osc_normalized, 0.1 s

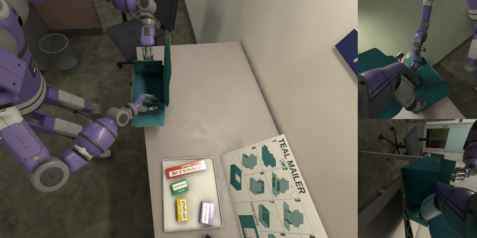R 501 -116 38, 86 -4 -51, 2 100 -5, 0, tips 14 41 124, 19 54 125, 5 52 125, -13 51 121. L 485 143 124, -2 -17 -99, 10 98 -17, 39, tips 15 -19 124, 21 -74 125, 4 -73 126, -12 -75 122. Base. Camera 480 -537 810, 15 40 -91, 98 -16 9

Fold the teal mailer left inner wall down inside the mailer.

[0.000, 0.000, 0.000, 0.000, 0.000, 0.000, 1.00, 0.000, 0.000, 0.000, 0.000, 0.000, 0.000, 0.000, 0.000, 0.000, 0.000, 0.000, 0.000, -0.006, -0.053, -0.034, 0.000, 0.000, 0.000, 0.17, 0.000, 0.000, 0.000, 0.000, 0.000, 0.000, 0.000, 0.000, 0.000, 0.000, 0.000, 0.000, 0.000, 0.000, 0.000]
